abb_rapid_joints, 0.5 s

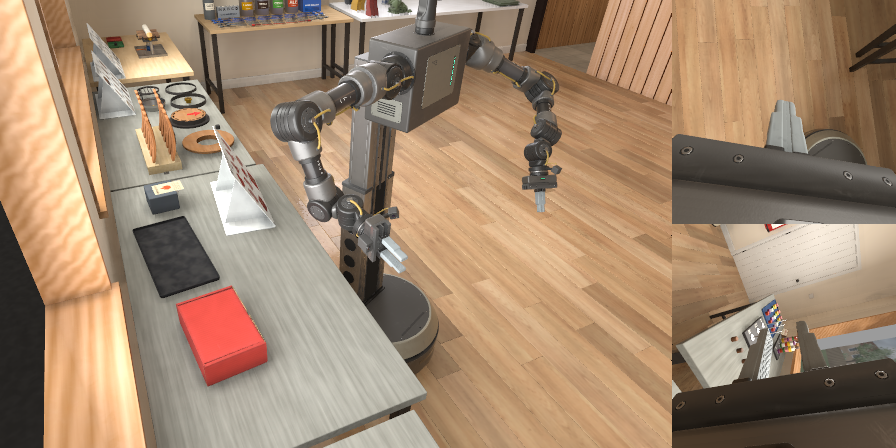R joints 5 93 -76 108 69 -24 -8, 433 -665 381, 95 -30 -12, 9 -11 99, 30. L joints 57 43 -94 104 -28 -30 82, 524 169 159, 42 -40 -82, -68 -73 1, 0. Torso joints 929. Base. Camera 873 -1486 1125, -50 65 -57, 78 63 3
T_ROB_R: MoveAbsJ [5.0,93.3,-75.8,107.9,69.2,-23.9,-7.5], vmax, fine, tool0;
T_ROB_R: g_MoveTo 29.6;
T_ROB_L: MoveAbsJ [57.4,43.1,-94.0,103.8,-27.9,-30.3,82.3], vmax, fine, tool0;
T_ROB_L: g_MoveTo 0.0;
Set_torso [929.3];
Set_base [0.0,0.0,0.0];

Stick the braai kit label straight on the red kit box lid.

T_ROB_R: MoveAbsJ [4.7,93.5,-76.2,108.6,70.2,-24.5,-8.2], vmax, fine, tool0;
T_ROB_L: MoveAbsJ [57.5,43.0,-94.0,104.1,-28.3,-31.0,82.6], vmax, fine, tool0;
T_ROB_L: g_MoveTo 1.5;
Set_base [-79.1,5.7,-9.2];
